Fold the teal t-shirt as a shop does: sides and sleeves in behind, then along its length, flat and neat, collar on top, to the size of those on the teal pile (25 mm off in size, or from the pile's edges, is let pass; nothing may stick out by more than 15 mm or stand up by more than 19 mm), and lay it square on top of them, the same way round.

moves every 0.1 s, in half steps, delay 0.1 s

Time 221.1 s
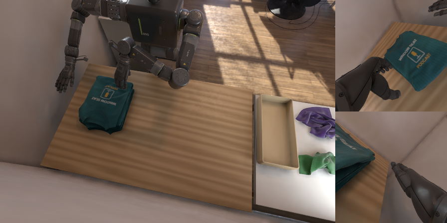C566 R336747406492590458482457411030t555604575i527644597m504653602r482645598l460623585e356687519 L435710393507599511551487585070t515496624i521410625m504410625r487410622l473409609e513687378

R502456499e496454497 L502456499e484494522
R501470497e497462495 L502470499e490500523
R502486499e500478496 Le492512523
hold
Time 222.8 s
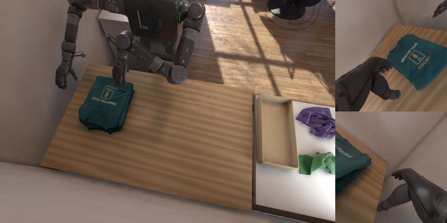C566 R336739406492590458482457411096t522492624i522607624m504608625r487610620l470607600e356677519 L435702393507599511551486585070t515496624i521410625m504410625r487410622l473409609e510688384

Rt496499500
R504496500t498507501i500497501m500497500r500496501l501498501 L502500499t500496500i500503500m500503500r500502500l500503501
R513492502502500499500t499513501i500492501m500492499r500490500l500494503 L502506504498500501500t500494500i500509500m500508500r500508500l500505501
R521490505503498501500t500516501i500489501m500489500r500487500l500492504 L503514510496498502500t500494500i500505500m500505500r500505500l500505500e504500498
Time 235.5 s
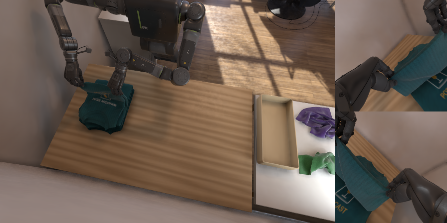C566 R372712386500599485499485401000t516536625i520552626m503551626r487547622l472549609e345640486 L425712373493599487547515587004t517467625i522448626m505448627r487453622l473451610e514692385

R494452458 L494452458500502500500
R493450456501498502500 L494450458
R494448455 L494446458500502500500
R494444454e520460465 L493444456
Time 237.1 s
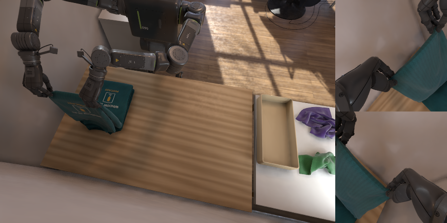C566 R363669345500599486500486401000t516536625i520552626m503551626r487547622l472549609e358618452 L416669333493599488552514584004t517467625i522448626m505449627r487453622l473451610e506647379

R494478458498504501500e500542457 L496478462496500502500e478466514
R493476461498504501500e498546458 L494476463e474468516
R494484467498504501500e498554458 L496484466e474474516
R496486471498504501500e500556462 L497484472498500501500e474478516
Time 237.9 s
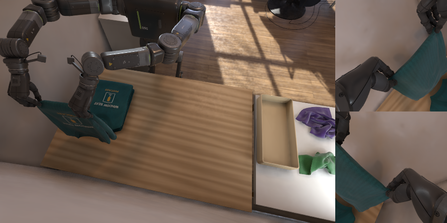C566 R360664332499599485496485401000t516536625i520552626m503551626r487547622l472549609e358632441 L413664321491599486552517584004t517467625i522448626m505449627r487453622l473451610e500638383

L505498502
hold
hold
R505496504
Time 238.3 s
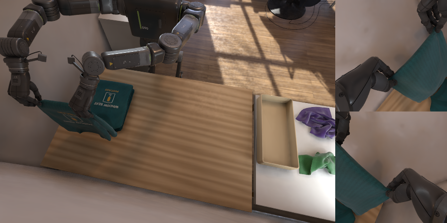C566 R360663332499599484496484401000t516536625i520552626m503551626r487547622l472549609e358632441 L413664321491599485552517584004t517467625i522448626m505449627r487453622l473451610e500638383

hold
hold
L504496503
hold
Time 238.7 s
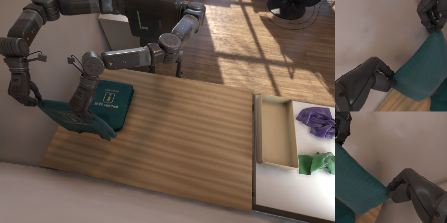C566 R360663332499599485496485401000t516536625i520552626m503551626r487547622l472549609e358632441 L413664321491599485552517584004t517467625i522448626m505449627r487453622l473451610e500638383

hold
hold
hold
hold
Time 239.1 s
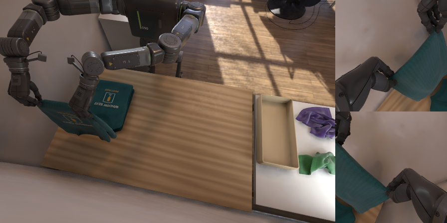C566 R360663332499599485496484401000t516536625i520552626m503551626r487547622l472549609e358632441 L413664321491599485552517584004t517467625i522448626m505449627r487453622l473451610e500638383

hold
hold
hold
hold
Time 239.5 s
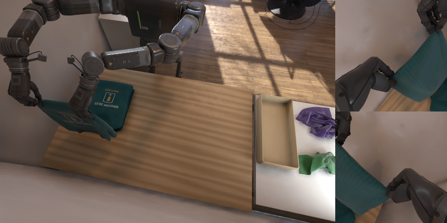C566 R360663332499599485496484401000t516536625i520552626m503551626r487547622l472549609e358632441 L413663321491599485552517584004t517467625i522448626m505449627r487453622l473451610e500638383

hold
hold
hold
hold
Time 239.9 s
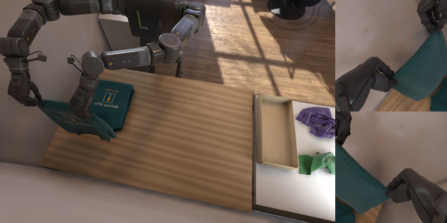C566 R360663332499599485496485401000t516536625i520552626m503551626r487547622l472549609e358632441 L413663321491599485552517584004t517467625i522448626m505449627r487453622l473451610e500638383

hold
hold
hold
hold
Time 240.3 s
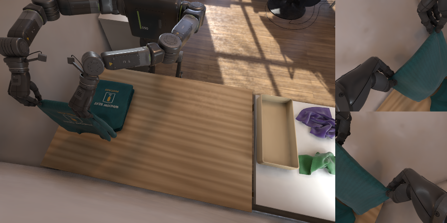C566 R360663332499599485496484401000t516536625i520552626m503551626r487547622l472549609e358632441 L413664321491599485552517584004t517467625i522448626m505449627r487453622l473451610e500638383

hold
R501500493498502501500 L503502494499500503500
R499502485497504499500 L501504486497500504500
R501504481496506500500 L501508481496500502500e488500507
R501506481496508500500 L501510481496500502500e488498507
R501508486496508502500e510496488 L500510487495500503500e491504505
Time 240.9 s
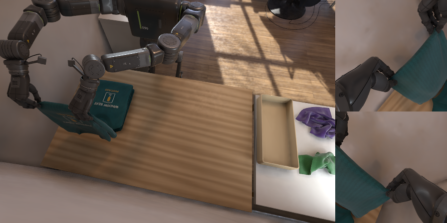C566 R359664329499598483493483402000t516536625i520552626m503551626r487547622l472549609e359632439 L413665318490598484551519584004t517467625i522448626m505448627r487453622l473451610e499639383

R502510490494508501500e505496493 L500514491495500503500
R504512495e502500495 L503520496
R503518501498504501500e499504498 L504524500
R501526502e499506498 L504528503
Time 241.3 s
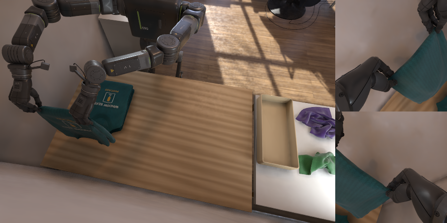C566 R359667326498598480488480403000t515536625i521552626m503551626r487547622l472549609e360632438 L412669315489598481551522583004t517467625i522448626m505448627r487453622l473451610e499640383

R503530501500500500500e500504500 L504532503499500503500
R505528504e499504498 L505532504
R506522506500498500500e498502501 L506526506502500499500
R506518520500496500500e494496510 L508518519
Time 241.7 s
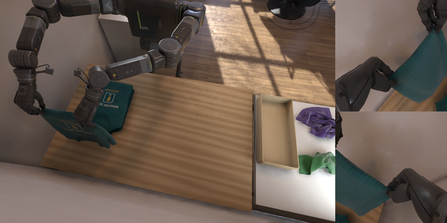C566 R359674326497598480488480403000t515536625i521552626m503551626r487547622l472549609e359632438 L412676315488597481551523583004t517467625i522448626m505448627r487453622l473451610e501644381

R508516532503494501500e492488523 L508516532504500498500
R511512546503494501500e487482532 L512514544504500498500
R515510553502496499500e485480540 L513512550504500498500
R514516556504496498500e486480541 L515516553504500498500e523510492
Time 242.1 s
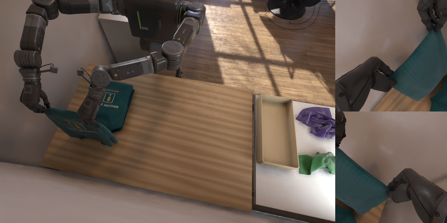C566 R360678332498598481491481402000t515536625i520552626m503551626r487547622l472549609e357629443 L413680320489598483551520584004t517467625i522448626m505448627r487453622l473451610e505645379

R514518556504494500500e487488539 L513518554504500498500e520514491
R512520553 L513520550
R511524551 L512522548502498499500
R513526550502498499500 L511524551502498499500
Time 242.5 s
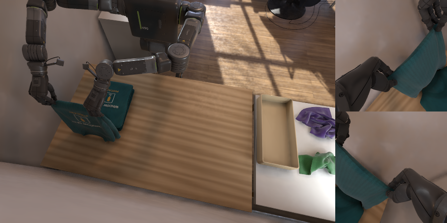C566 R363683345499598483494483402000t516536625i520552626m503551626r487547622l472549609e353627455 L416685333491598485551518584004t517467625i522448626m505448627r487453622l473451610e512647377

R514526552 L514526552
R515528553 L514528552502498499500
R515530553501498502500 L513530550
R512532553 L512532553
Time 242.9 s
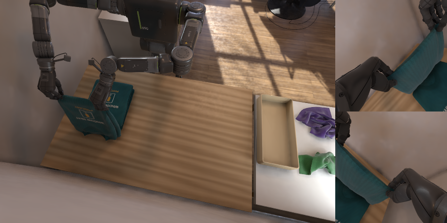C566 R365689354499599483495483402000t516536625i520552626m503551626r487547622l472549609e350628462 L418691342491599485550517585004t517467625i522448626m505448627r487453622l473451610e514649376

R512532553502498499500 L512532553502498499500e502510499
R514532552502498499500 L511532551e500508500
R513532550 L512530548
R512534548502498499500e487536539 L514534547502498499500
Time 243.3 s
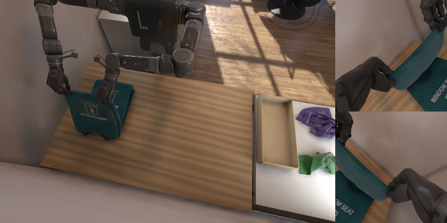C566 R367696365499599484497484401000t516536625i520552626m503551626r487547622l472549609e347633470 L419698353492599486549517586004t517467625i522448626m505448627r487453622l473451610e516652375

R511534546 L513532545
R511534546 L511532546
R513532545 L510532545500498500500
R512532544 L510532545
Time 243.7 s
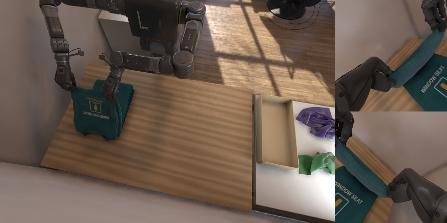C566 R369704375500599484497484401000t516536625i520552626m503551626r487547622l472549609e345640479 L422706363492599486548516586004t517467625i522448626m505448627r487453622l473451610e516656375

R511532542 L511532542500498500500e490514503
R510532540500502500500 L510532540500498500500
R510534540 L510530540500498500500
R509532538 L509530538500498500500
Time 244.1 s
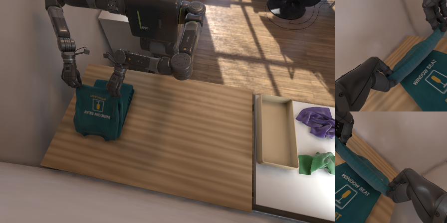C566 R371713385500599484496484401000t516536625i520552626m503551626r487547622l472549609e344650489 L424714373492599486546516587004t517467625i522448626m505448627r487453622l473451610e514661376

R510530536498500501500 L509530534500498500500
R510528531 L510528531
R510526531 L510526531500498500500
R508524528 L507524530
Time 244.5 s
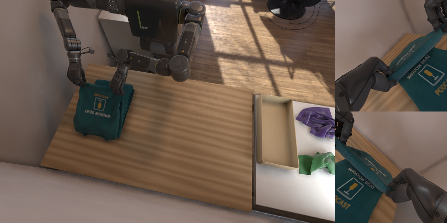C566 R372719392499599483496483401000t516536625i520552626m503551626r487547622l472549609e344655494 L425720379493599485545516588004t517467625i522448626m505448627r487453622l473451610e513665377

R508524528 L507524526498498501500e485510506
R506522524 L508522523e491512505
R507520521500502500500e508526523 L507518521e491514505
R507510512 L505510513
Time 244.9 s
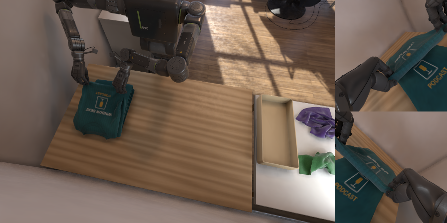C566 R373724397499599483496483401000t516536625i520552626m503551626r487547622l472549609e346660499 L426726384492598484544518588004t517467625i522448626m505448627r487453622l473451610e511668378

L503502505
hold
hold
hold
hold
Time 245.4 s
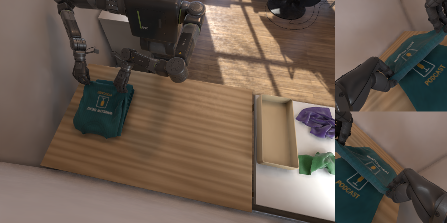C566 R374726399499599483496483402000t516536625i520552626m503551626r487547622l472549609e346662501 L426727386492598484544517588004t517467625i522448626m505448627r487453622l473451610e510669378

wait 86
R503504505 L503504505501498502500
R504512512498500501500 L504510512
R507516517 L507514517498498501500
R508518519498500501500e511530526 L506516520
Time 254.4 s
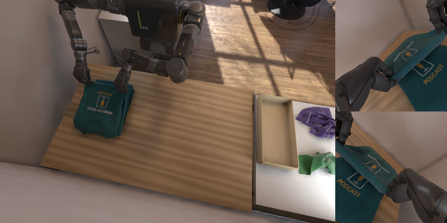C566 R374728400499598482496482402000t516536625i520552626m503551626r487547622l472549609e347663503 L427729387492598484543518588004t517467625i522448626m505448627r487453622l473451610e510670378

R507520521497502499500e517540532 L507522521498498501500e492530511
R507522521497502499500e519540535 L507522521498498501500e496548514
R508524523 L509524525498498501500e498556517
R509526525498500501500e525540539 L507524526498498501500e500558521
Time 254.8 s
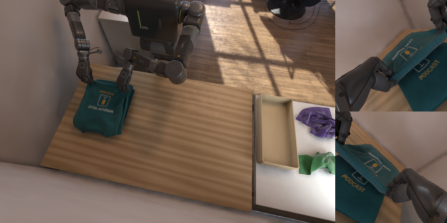C566 R375733405499598481495481402000t516536625i520552626m503551626r487547622l472549609e350671509 L428734392492598483542519589004t517467625i522448626m505448627r487453622l473451610e509677380

R508526528496502502500e533548546 L507524526496498502500e499558523
R508526528e533542541 L507524526496498502500e500556525
R507524526497502499500 L507524526496498502500e501554527
R506522524 L506522524e501550527
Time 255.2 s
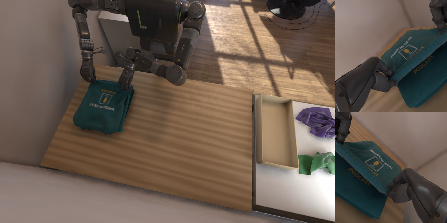C566 R376739410498598479494479402000t516536625i520552626m503551626r487547622l472549609e356680517 L429739397491598480540522589004t517467625i522448626m505448627r487453622l473451610e510689385

R505520522498502501500 L507520521498498501500e501544524
R506518520 L506516520498498501500e500534521
R507514517497500499500 L506514515498498501500e499528519
R505512513497500499500e523516522 L505514513498498501500e500524518
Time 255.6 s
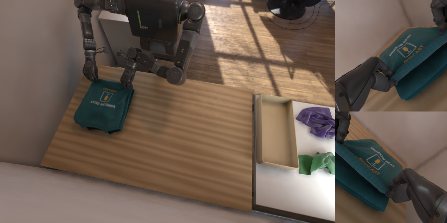C566 R377743415498597477493477403000t516536625i520552626m503551626r487547622l472549609e361684523 L430743402491597479539523589004t517467625i522448626m505448627r487453622l473451610e510698390

R504506507e516514514 Le501514511
Re506504503
hold
hold
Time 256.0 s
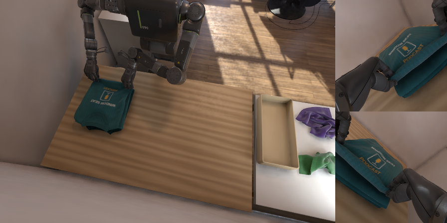C566 R377745417498597476493476403000t515536625i520552626m503551626r487547622l472549609e364686526 L430745403491597478538524589004t517467625i522448626m505448627r487453622l473451610e510701392

L502500499
hold
R501500497
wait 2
R501498497
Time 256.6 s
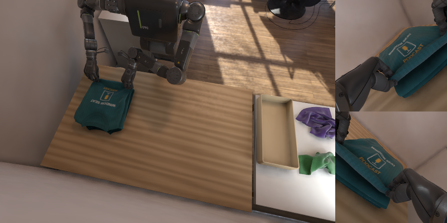C566 R377745417498597476493476403000t516536625i520552626m503551626r487547622l472549609e364686526 L430745403491597478538524589004t517467625i522448626m505448627r487453622l473451610e510701392

hold
hold
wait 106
R503502501t504536483i498479490m501490494r500502500l499502500 L503502501t503462482i497522490m500513493r500498500l499499500e501510506
R502504504t501516493i500497498m500505499r499512502l497511502 L503504505t500482493i499503498m499497498r500491501l496487503e504518512
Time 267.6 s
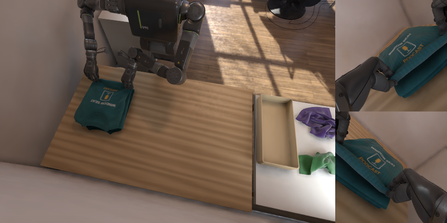C566 R377745416498597476493476403000t515536625i520552626m503551626r487547622l472549609e364686526 L430745403491597478538524589004t517467625i522448626m505448627r487453622l473451610e510701392

R502504504t500487500i500522501m501522501r499529502l496528503 L504504507t499511500i500479501m500475501r498473502l497470502e505520513
R502502504t499470500i499535500m500530500r500533500l501534500 L504502507t499527500i500468500m502464500r498465501l500468500e505518513
R503500505t499465500i499530499m502525499l503526498 L503502505t499533500i499472499m502471498r501476499l503476497e505518513
R502498504t500479500i500518498m501515499r501510498 L503500505t499520499i499482498m501487497l502487497e504518512
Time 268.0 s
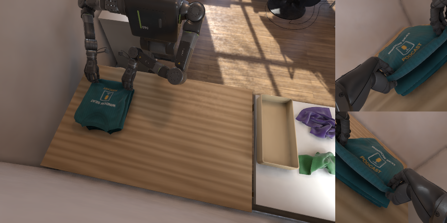C566 R377746417498597476493476403029t515526625i521571627m503570627r486572624l468575613e365686527 L430746405491597478538524589031t515475625i522430627m503427628r486429624l469424612e512705395

R502498504t500494499i500505498m501508499r501507499l501507498 L503500505t500506499m501497498r502493499l502493498e504516512
R502498504l501504499 L503498505i500498499e504516512
R503498505t500501500i500499500 L505498504
R503498505r500502500 L506500506t500499500
